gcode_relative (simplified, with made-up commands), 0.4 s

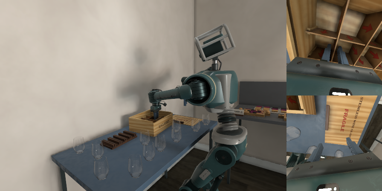R 339 -235 979, 1 1 -100, 34 -94 0, 76. L 525 -37 860, 0 0 -100, -7 100 0, 22. Base. Camera -281 1076 1281, 64 -75 -15, -77 -64 -4

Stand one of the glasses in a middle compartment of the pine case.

T2 G91 G1 X-0.2 Y-0.1 Z7.2
